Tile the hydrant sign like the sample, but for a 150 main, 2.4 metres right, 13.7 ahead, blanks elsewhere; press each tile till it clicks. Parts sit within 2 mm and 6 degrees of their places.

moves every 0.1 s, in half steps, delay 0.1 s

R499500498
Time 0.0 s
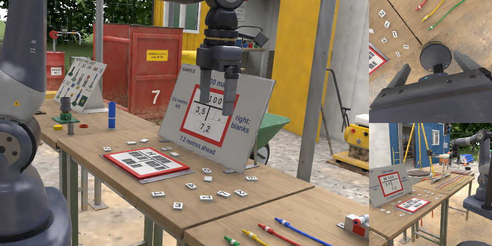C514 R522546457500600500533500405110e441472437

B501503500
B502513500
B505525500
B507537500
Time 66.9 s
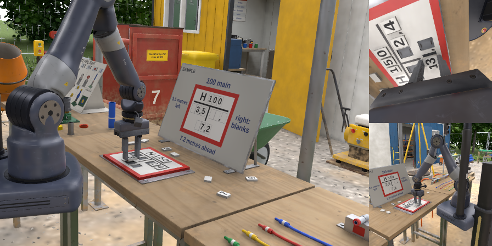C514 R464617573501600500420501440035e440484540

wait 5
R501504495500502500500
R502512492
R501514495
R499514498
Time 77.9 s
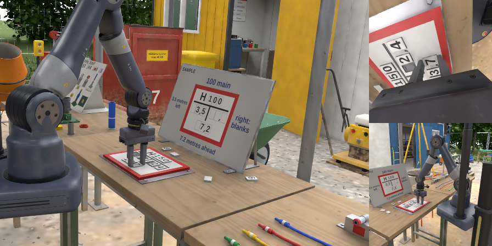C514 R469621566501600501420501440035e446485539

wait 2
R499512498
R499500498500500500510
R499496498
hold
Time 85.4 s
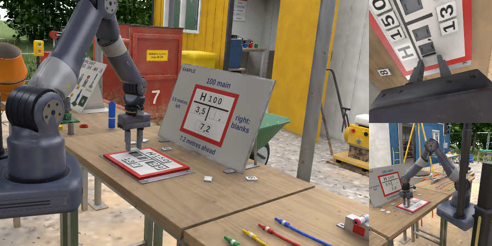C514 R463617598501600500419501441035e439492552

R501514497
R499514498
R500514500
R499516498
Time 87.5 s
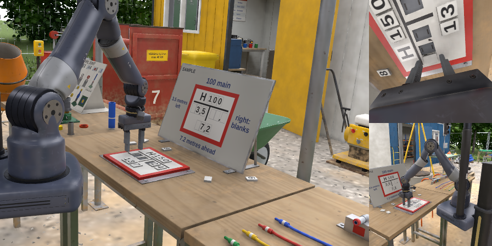C514 R463616599500600500419500441045e438491552

R487476564500508500500
R483484585500512500500
R481492596500512500500
R482498595502512499500
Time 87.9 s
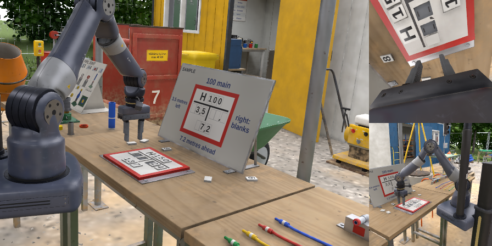C514 R460612615500600500416500446045e436496559

R483500592502512499500
R486500581500512500500
R489506556501508502500
R494514529503504501500
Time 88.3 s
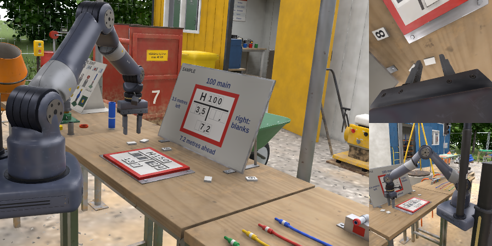C514 R457612634500600499411500454045e434505568

R496518509
R499520503
R499518498
R501512497
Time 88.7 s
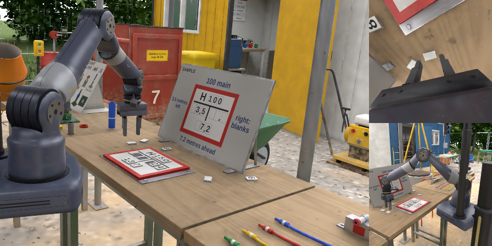C514 R456616636500600500411500455045e435508570

R499506498
hold
hold
hold
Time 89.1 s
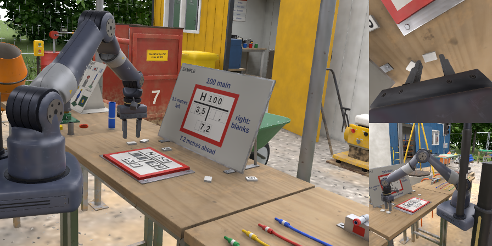C514 R456618636500600500411500455045e435509571

R502514499
R502528499
R502528499
R501516497
R501506497
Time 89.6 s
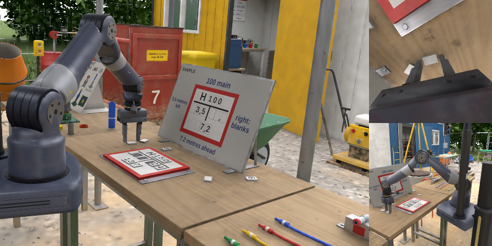C514 R456623636500600500411500455045e436512573

hold
R499498498500500500460
R499498498500500500460
R499498498500500500460
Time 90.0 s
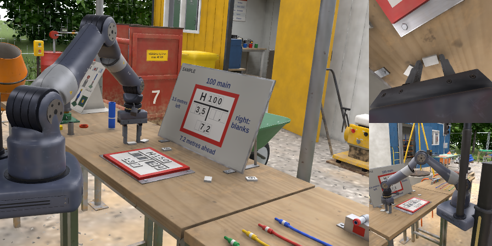C514 R457623636500600500411500455037e436512573

hold
hold
hold
R499476498
R500454493
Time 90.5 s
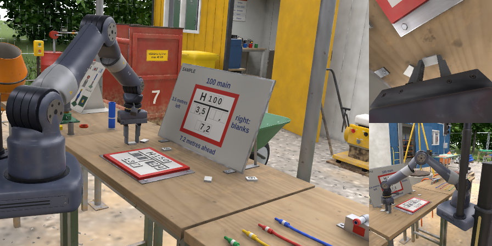C514 R456622636500600500411500455035e435511572

R504450476500498500500
R510458454500494500500
R517470424500492500500
R525480398500490500500
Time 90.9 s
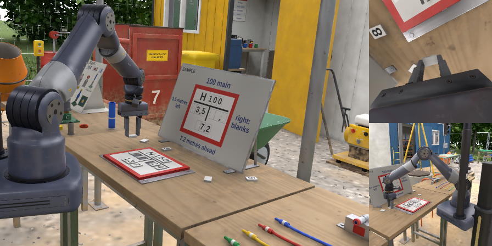C514 R459613627500600501413500451035e436501564

R527490386500488500500
R528496383498488501500
R526500391497488499500
R525502401499488498500
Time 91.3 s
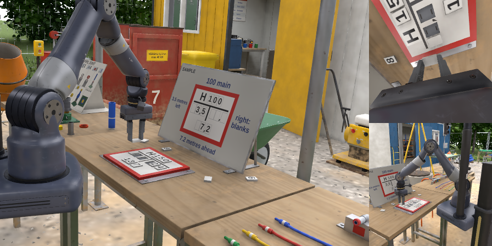C514 R465612603500600500417500444035e438491551

R517506431500492500500
R510510462
R502516485
R500520496
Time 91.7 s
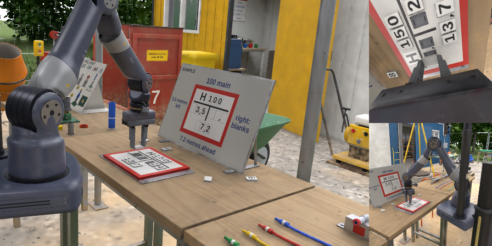C514 R467614593500600500419500441035e440489548

R499518498
R500514500
hold
hold
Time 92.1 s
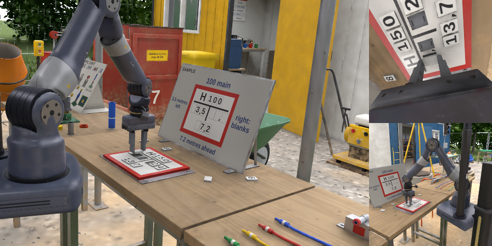C514 R467617593500600500419500441035e441490549

R501498497
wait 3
R498504497
R498510497500498500500
R499512498
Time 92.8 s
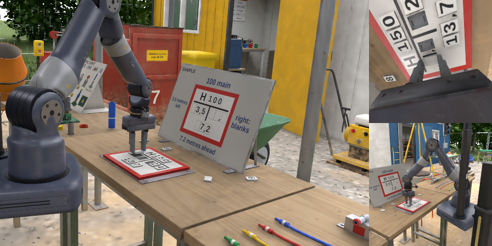C514 R467618593500600500419500441035e442491550

R499512498
R499514498
R499518498
R501522497
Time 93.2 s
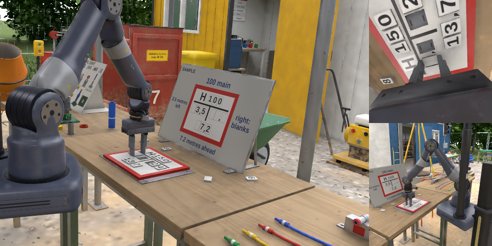C514 R467620593500600500420500440035e442492551

R501530497
hold
R499530498
hold
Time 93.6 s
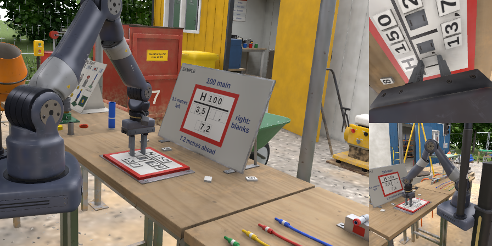C514 R467621593500600500420501440035e443492551

hold
R499512498
R499500498500500500510
R498496497
hold
